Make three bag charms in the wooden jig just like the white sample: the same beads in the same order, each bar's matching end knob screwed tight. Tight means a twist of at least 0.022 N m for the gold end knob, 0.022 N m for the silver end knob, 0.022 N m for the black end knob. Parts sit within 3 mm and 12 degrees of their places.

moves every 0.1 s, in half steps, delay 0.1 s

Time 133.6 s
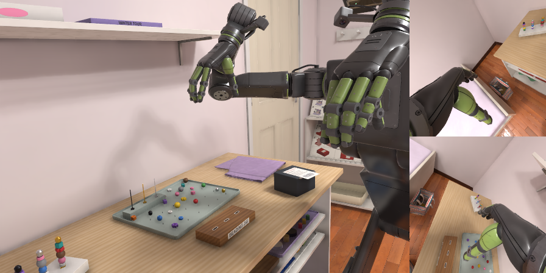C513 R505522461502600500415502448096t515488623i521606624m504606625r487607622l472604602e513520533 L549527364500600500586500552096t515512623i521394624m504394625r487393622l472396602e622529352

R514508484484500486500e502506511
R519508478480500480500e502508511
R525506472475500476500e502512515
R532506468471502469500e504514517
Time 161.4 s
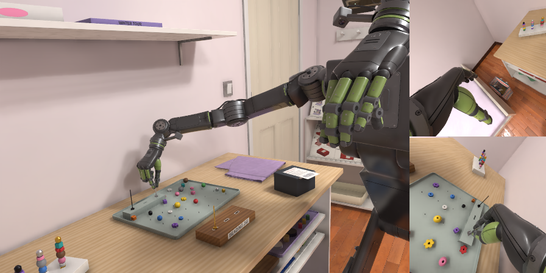C513 R444610536509599494438501422000t515539625i516554626m507543571r490540564l479539557e526550557 L549527365500600500586500552096t515512623i521394624m504394625r487393622l472396602e622529352

Rt500502499i500498499
Rt500499500i501500500
Rt500498500i500502500r500500501
Rt500496500i500504500
Rt500496500
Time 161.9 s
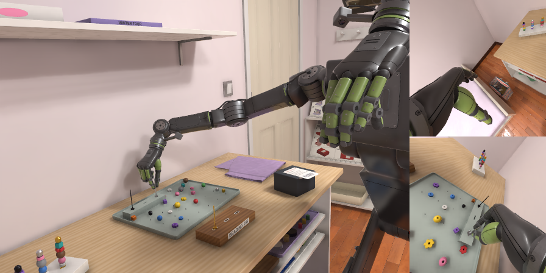C513 R444610536509599494438501422000t514537625i516556626m507543571r490540564l479539557e526550557 L549527365500600500586500552096t515512623i521394624m504394625r487393622l472396602e622529352

Rm500500501l500500501
Rt500499500m500500502r500500501
Rl500500502
Rm500500502r500500501
R505496497r500500501
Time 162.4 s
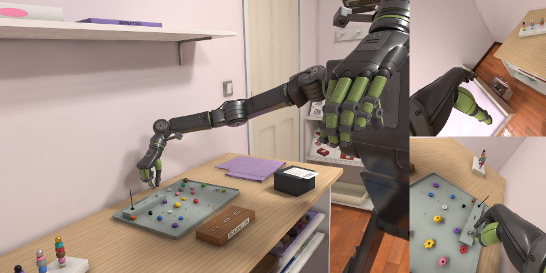C513 R444609536509599494438501422001t514535625i516558626m507543573r490540565l478539559e526550557 L549527365500600500586500552096t515512623i521394624m504394625r487393622l472396602e622529352

hold
R504496500
hold
hold
hold
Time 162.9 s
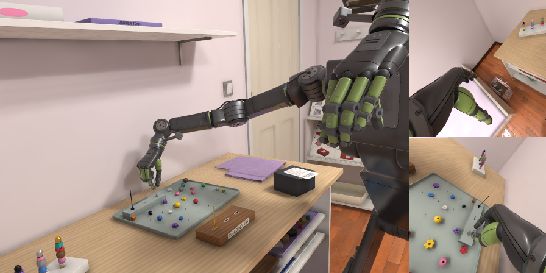C513 R444609536509599494438501422001t514535625i516558626m507543574r490540566l478539559e526550557 L549527365500600500586500552096t515512623i521394624m504394625r487393622l472396602e622529352

Rt500506500i500494500
hold
Rt501506500i501493500
Rt501502499i501497499
Rt501503498i501495498m500500499r500500499l501500499
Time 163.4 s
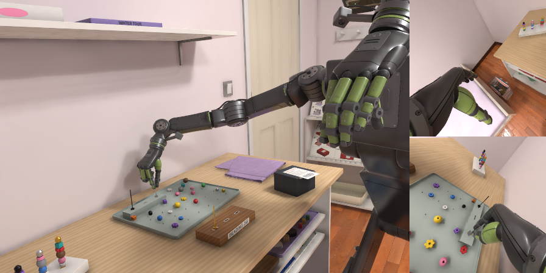C513 R444609536509599494438501422000t515539625i516554626m507543574r490540566l478539559e526550557 L549527365500600500586500552096t515512623i521394624m504394625r487393622l472396602e622529352

Ri500497499m500500498r500500498l501500498
Rm500500497
Rr500501498
hold
hold
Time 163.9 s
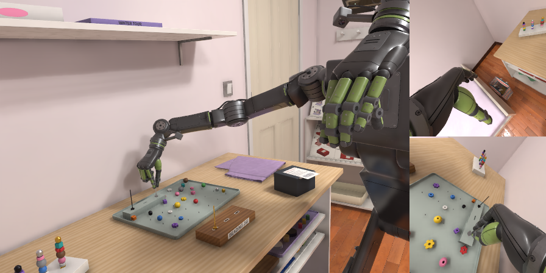C513 R444609536509599494438501421000t515537624i517551626m507543571r490541563l479539557e526550557 L549527365500600500586500552096t515512623i521394624m504394625r487393622l472396602e622529352

R504490500
R504484500e500488507
R503476501
R503470501
R503468498
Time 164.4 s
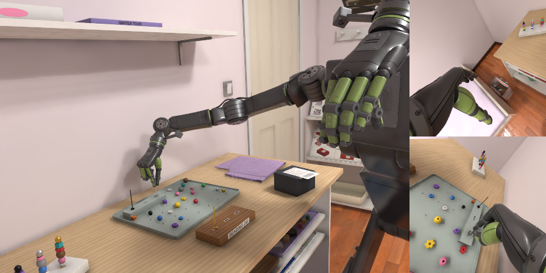C513 R444606536509599494438501422000t515537624i517551626m507543571r490541563l479539557e526547560 L549527365500600500586500552096t515512623i521394624m504394625r487393622l472396602e622529352

R503464498
R505460497
R512458492498502501500
R529464479497502502500
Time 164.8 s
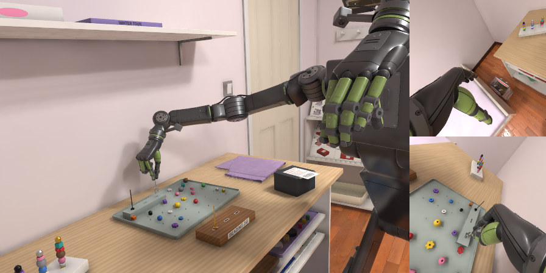C513 R444599536508599494438501422000t515537624i517551626m507543571r490541563l479539557e528545563 L549527365500600500586500552096t515512623i521394624m504394625r487393622l472396602e622529352

R548472464495500503500
R566480451494500506500
R578484441491502508500
R586490431490502506500
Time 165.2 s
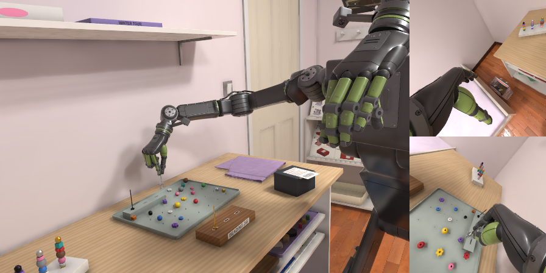C513 R455594528505599491437496422000t515537624i517551626m507543571r490541563l479539557e538540577 L549527365500600500586500552096t515512623i521394624m504394625r487393622l472396602e622529352

R591492428490502506500
R595494425488502508500
R595496425488500508500
R590498429490500506500
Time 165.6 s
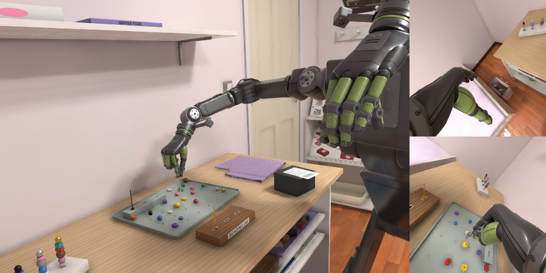C513 R474593512499599483436487424000t515537624i517551626m507543571r490541563l479539557e545527585 L549527365500600500586500552096t515512623i521394624m504394625r487393622l472396602e622529352

R586498434490502506500
R577498439490502506500
R572500445490502504500
R565502449493502504500
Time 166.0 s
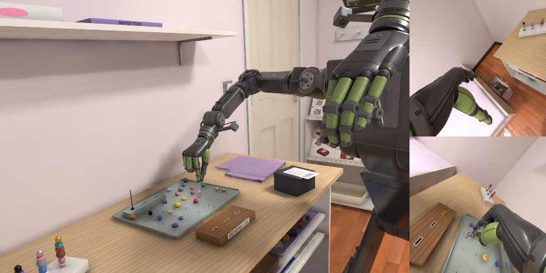C513 R491593498494597477437478426000t515537624i517551626m507543571r490541563l479539557e547522586 L549527365500600500586500552096t515512623i521394624m504394625r487393622l472396602e622529352

R561502451493500504500
R561504451492500505500
R556508457490502506500
R545512467491502508500
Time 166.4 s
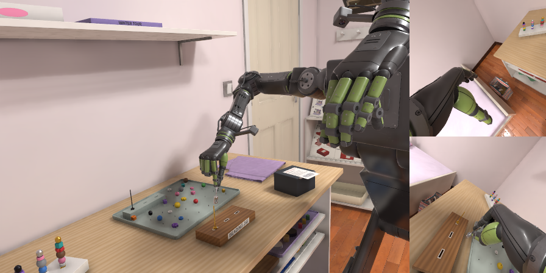C513 R504595488491595472437472427000t515537624i517551626m507543571r490541563l479539557e546526586 L549527365500600500586500552096t515512623i521394624m504394625r487393622l472396602e622529352

R531512478493502507500
R519510488495502503500
R508506495497500502500
R504504500
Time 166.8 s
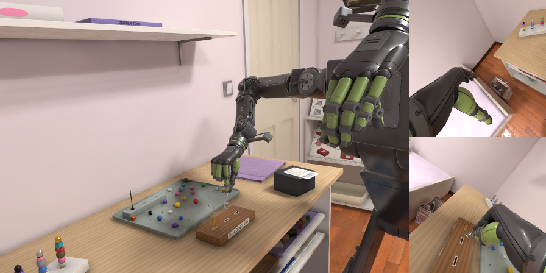C513 R510597484487594467437467430000t515537624i517551626m507543571r490541563l479539557e546531585 L549527364500600500586500552096t515512623i521394624m504394625r487393622l472396602e622529352

hold
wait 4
R501498502
hold
R501498502
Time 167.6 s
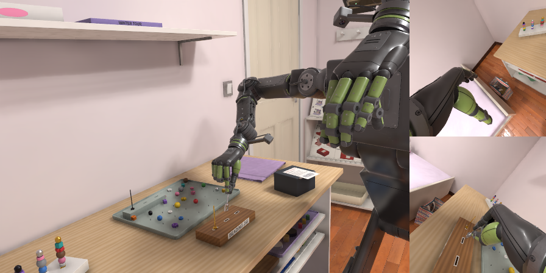C513 R510598484487593467438466430000t515537624i517551626m507543571r490541563l479539557e546530585 L549527364500600500586500552096t515512623i521394624m504394625r487393622l472396602e622529352

hold
hold
R502506499499496503500
R502514499499490506500
R503520501499486506500
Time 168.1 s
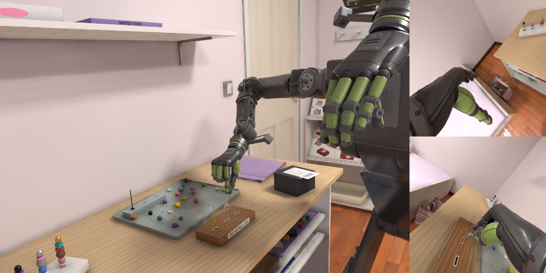C513 R509599484486593466440465428000t515537624i517551626m507543571r490541563l479539557e546531585 L549527364500600500586500552096t515512623i521394624m504394625r487393622l472396602e622529352

R504520502498486504500
R502516503499490503500
R503510501
R502504499
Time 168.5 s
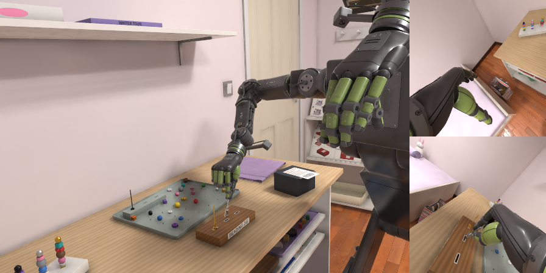C513 R509603484487593464447463424000t515537624i517551626m507543571r490541563l479539557e546533585 L549527365500600500586500552096t515512623i521394624m504394625r487393622l472396602e622529352

R503500501
hold
hold
R502500499500498500500
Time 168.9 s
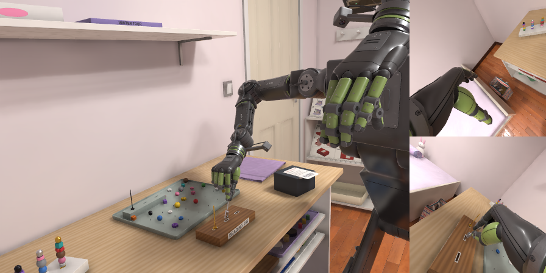C513 R510604484487593465447463424000t515537624i517551626m507543571r490541563l479539557e546534585 L549527364500600500586500552096t515512623i521394624m504394625r487393622l472396602e622529352

R502502499501496502500
R503504501501496502500
R504504502
R504504502
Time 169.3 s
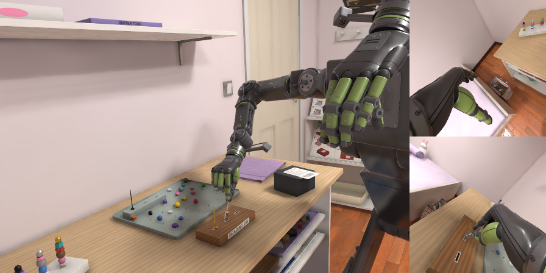C513 R509605484487593465449463422000t515537624i517551626m507543571r490541563l479539557e546534585 L549527364500600500586500552096t515512623i521394624m504394625r487393622l472396602e622529352

R504504502502500499500
R499500498507502496500
R496498493511502491500
R494496490512500490500
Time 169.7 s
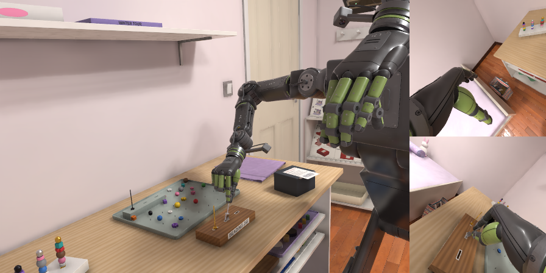C513 R509605484489594468447467422000t515537624i517551626m507543571r490541563l479539557e544535584 L549527365500600500586500552096t515512623i521394624m504394625r487393622l472396602e622529352

R494498490514500489500
R494498490516500488500
R496498490516498488500e477502482
R496500490514500489500e477506479
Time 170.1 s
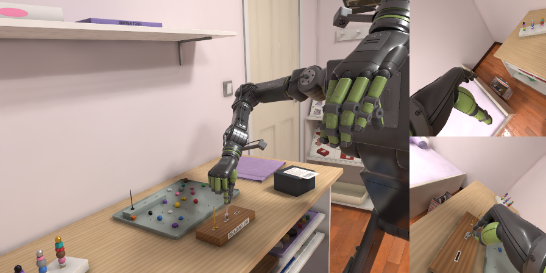C513 R508606482498598478445480419000t515537624i517551626m507543571r490541563l479539557e540536580 L549527364500600500586500552096t515512623i521394624m504394625r487393622l472396602e622529352

R494500490514500489500
R495500489512500490500
R496502490511500491500
R498502494507500493500
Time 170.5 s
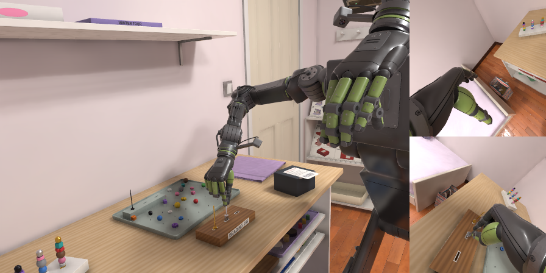C513 R507606480506599488444493417000t515537624i517551626m507543571r490541563l479539557e536539576 L549527364500600500586500552096t515512623i521394624m504394625r487393622l472396602e622529352

R498500497505500497500
hold
R502498499
R503498501500500500500
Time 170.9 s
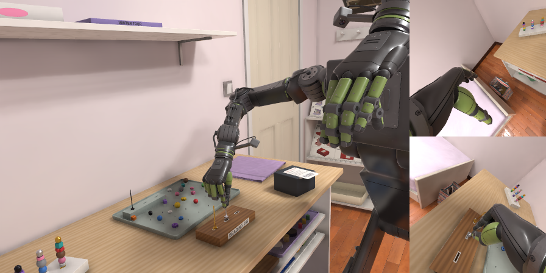C513 R506607479508599491444497417000t515537624i517551626m507543571r490541563l479539557e536540575 L549527364500600500586500552096t515512623i521394624m504394625r487393622l472396602e622529352

hold
hold
R500502500
R502504499
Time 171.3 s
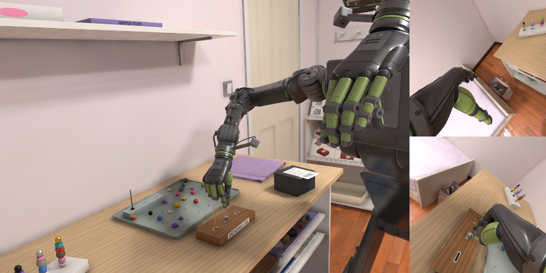C513 R506607479508599491444497417000t515537624i517551626m507543571r490541563l479539557e535540575 L549527364500600500586500552096t515512623i521394624m504394625r487393622l472396602e622529352

R502506499
R503508501
R503506501
R503502501
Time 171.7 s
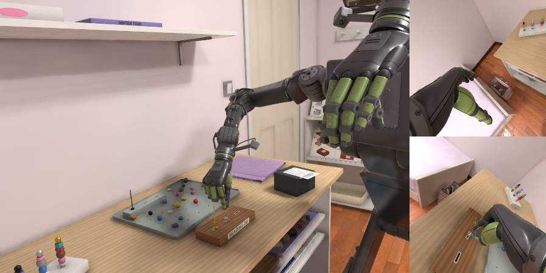C513 R506609479508599491444497417000t515537624i517551626m507543571r490541563l479539557e535540574 L549527364500600500586500552096t515512623i521394624m504394625r487393622l472396602e622529352

R500500500
hold
hold
hold
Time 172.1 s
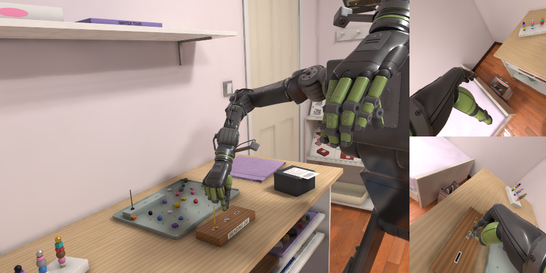C513 R506609479508599491444497417000t515537624i517551626m507543571r490541563l479539557e535541574 L549527364500600500586500552096t515512623i521394624m504394625r487393622l472396602e622529352

Rt501503500i500499500
Rt500501500i500501500
Rt500498500i500502501
Rt500495500i500504501
Rt500490499i498512500m500500501r500500501l500500501
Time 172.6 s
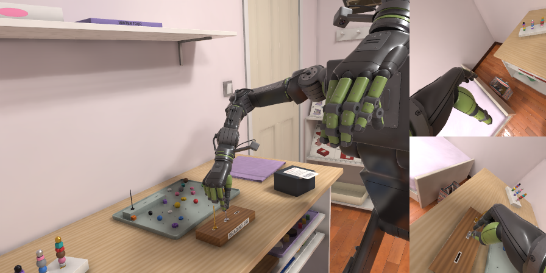C513 R506609479508599491444497417000t515536625i517553626m507543571r490541563l479539557e535541574 L549527364500600500586500552096t515512623i521394624m504394625r487393622l472396602e622529352

Rt500493500i498510500m500500502r500500502
Rt500499500i499506499m500500503l500500502
hold
R503496501r500499501
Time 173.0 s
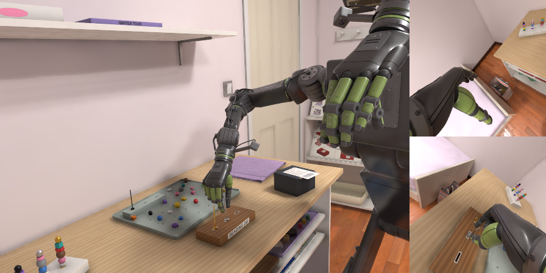C513 R506609479508599491444497417008t515530624i515562626m507543573r490541565l479539559e535541574 L549527364500600500586500552096t515512623i521394624m504394625r487393622l472396602e622529352

hold
R503492501
R503488501
R503478501
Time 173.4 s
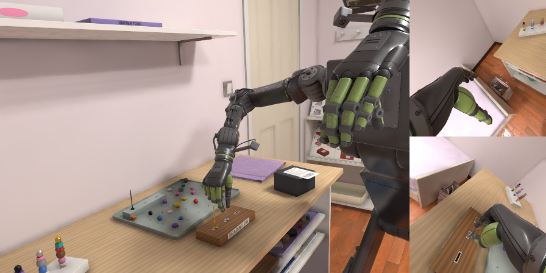C513 R506609479508599491444497417007t515531625i515562626m507543574r490540566l479539559e535540575 L549527364500600500586500552096t515512623i521394624m504394625r487393622l472396602e622529352

R503464501
R493450504500504500500
R476444511500514500500
R447448522502524499500
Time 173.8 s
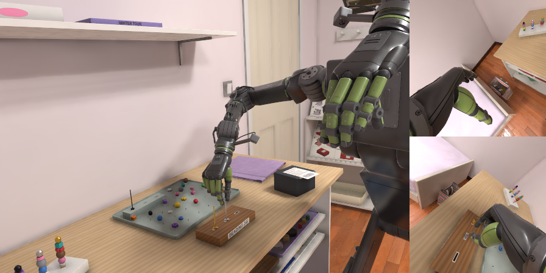C513 R505601480508599491442497419007t515531625i515562626m507543574r490540566l479539559e536537576 L549527364500600500586500552096t515512623i521394624m504394625r487393622l472396602e622529352

R418464535502536499500
R396478545500542500500
R391486548500544500500
R391490548502544499500
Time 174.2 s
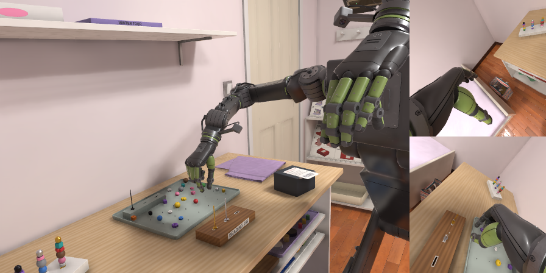C513 R486594488506599489423498437007t515531625i515562626m507543574r490540566l479539559e535536576 L549527364500600500586500552096t515512623i521394624m504394625r487393622l472396602e622529352

R391494548503544501500
R388494548501544502500
R390494547501546502500
R390494547503546501500e467512455
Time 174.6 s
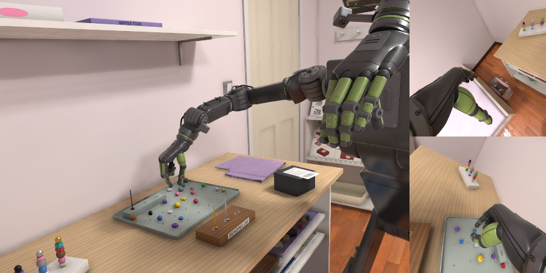C513 R461593498503599489406499465007t515531625i515562626m507543574r490540566l479539559e531539570 L549527365500600500586500552096t515512623i521394624m504394625r487393622l472396602e622529352

R391498548503544501500
R398500544503544501500
R410504538503546501500
R428506532503542501500
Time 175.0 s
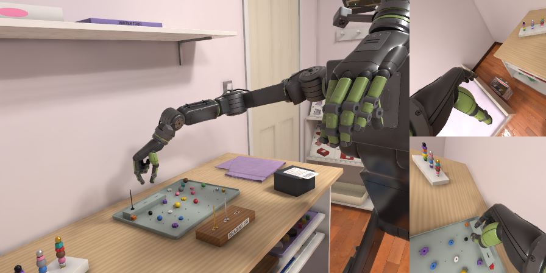C513 R438593507501599489400501497007t515531625i515562626m507543574r490540566l479539559e523542558 L549527365500600500586500552096t515512623i521394624m504394625r487393622l472396602e622529352

R446508523501538502500
R464510514501530502500
R481510507503522501500
R493506504502514503500
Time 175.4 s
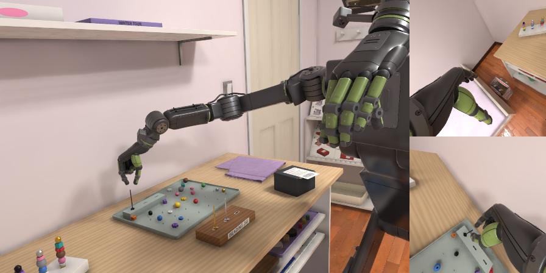C513 R427596512499599490403501523007t515531625i515562626m507543574r490540566l479539559e519543548 L549527365500600500586500552096t515512623i521394624m504394625r487393622l472396602e622529352

R500502500501506502500
R503500501
R502498499
hold
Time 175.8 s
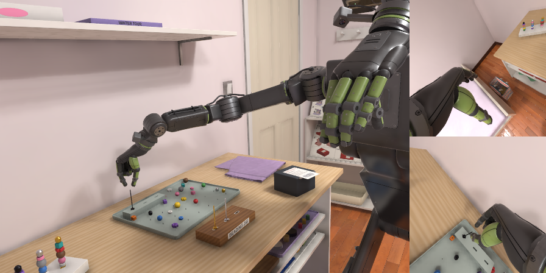C513 R426597512498600490404501527007t515531625i515562626m507543574r490540566l479539559e519543547 L549527365500600500586500552096t515512623i521394624m504394625r487393622l472396602e622529352

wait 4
R504496500
hold
hold
hold
R504510500
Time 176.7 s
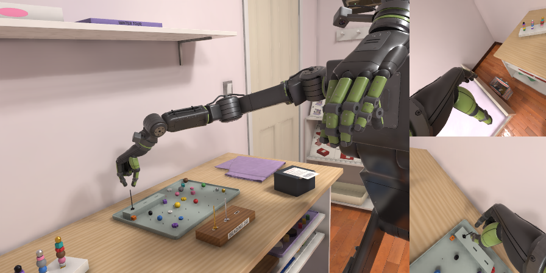C513 R426597512498600490404501527007t515531625i515562626m507543574r490540566l479539559e519543547 L549527365500600500586500552096t515512623i521394624m504394625r487393622l472396602e622529352

R504522500501502502500
R503532501
R503536501
R503536501
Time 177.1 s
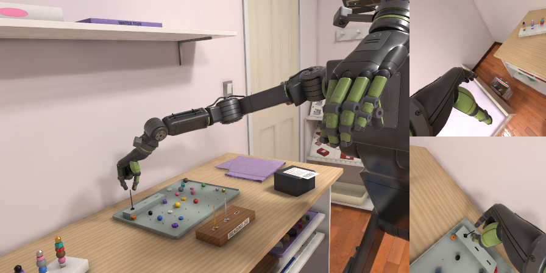C513 R426603512497600491404500528007t515531625i515562626m507543574r490540566l479539559e519546546 L549527365500600500586500552096t515512623i521394624m504394625r487393622l472396602e622529352

R503528501
R503520501
R503512498
hold
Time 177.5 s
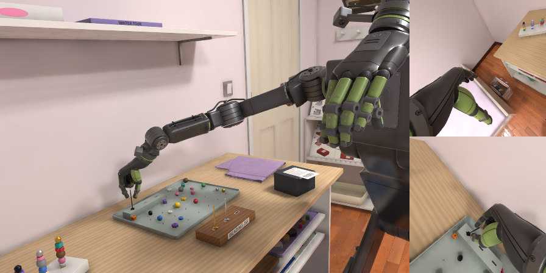C513 R426609512497600491404500528007t515531625i515562626m507543574r490540566l479539559e520548544 L549527365500600500586500552096t515512623i521394624m504394625r487393622l472396602e622529352

hold
hold
Rt500505500i500494500
hold
R503498501t500505500i501494500
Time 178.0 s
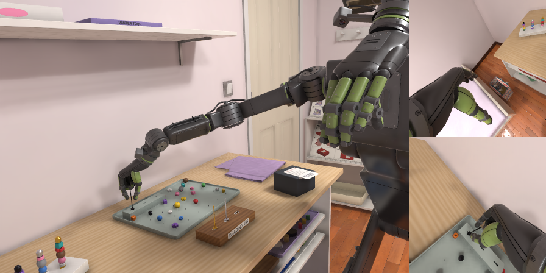C513 R426609512497600491404500528003t515534625i515560626m507543574r490540566l479539559e520549544 L549527365500600500586500552096t515512623i521394624m504394625r487393622l472396602e622529352

Rt500505500i501493500
Rt500505500i501494500
Rt500505500
Rt500502499i500496499
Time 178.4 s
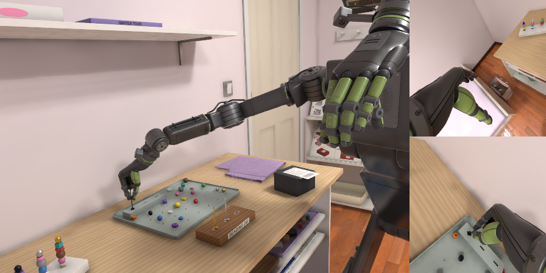C513 R426609512497600491404500528000t515538625i516554626m507543574r490540566l479539559e520549544 L549527365500600500586500552096t515512623i521394624m504394625r487393622l472396602e622529352

Rt501503498i501496498m500500499r500500499l500500499
Rm500500498r500501498l500500498
Ri501497499m500500497
Rr500501498l500500498
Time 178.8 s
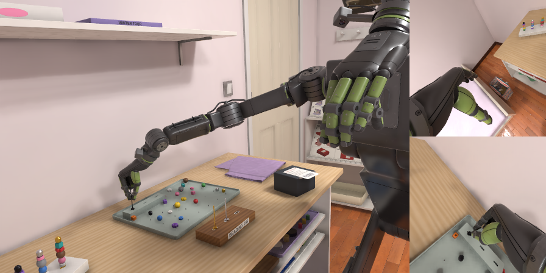C513 R426610512497600491404500528000t515538624i517553625m507543573r490540564l479540558e520549544 L549527365500600500586500552096t515512623i521394624m504394625r487393622l472396602e622529352

R503492501
R503486501
R503480501
R503476498
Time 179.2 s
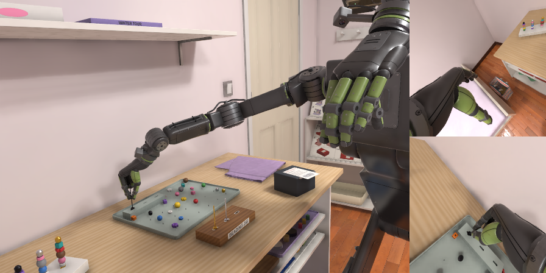C513 R426608512497600491404500528000t515538624i517553626m507543571r490541563l478539557e520548545 L549527365500600500586500552096t515512623i521394624m504394625r487393622l472396602e622529352

R503470498
R502466499e494482502
R503466501
R503468501
